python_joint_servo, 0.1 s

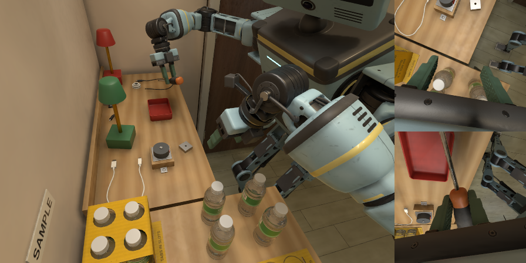R joints 106 71 -78 105 -68 87 -75, 439 -326 156, -15 40 -90, -94 -33 1, 27. L joints 114 56 -67 125 100 -84 -15, 428 170 258, 16 -38 -91, -99 -10 -13, 71. Torso joints 414. Base. Camera 651 497 631, -30 -68 -67, -94 34 7
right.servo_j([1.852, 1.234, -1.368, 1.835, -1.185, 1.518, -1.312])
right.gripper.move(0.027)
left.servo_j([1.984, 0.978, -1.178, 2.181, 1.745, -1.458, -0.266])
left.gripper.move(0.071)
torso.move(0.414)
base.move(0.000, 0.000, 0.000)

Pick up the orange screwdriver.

right.servo_j([1.867, 1.151, -1.387, 1.853, -1.095, 1.438, -1.243])
right.gripper.move(0.000)
left.servo_j([1.960, 0.856, -1.169, 2.210, 1.660, -1.368, -0.466])
left.gripper.move(0.065)
torso.move(0.415)
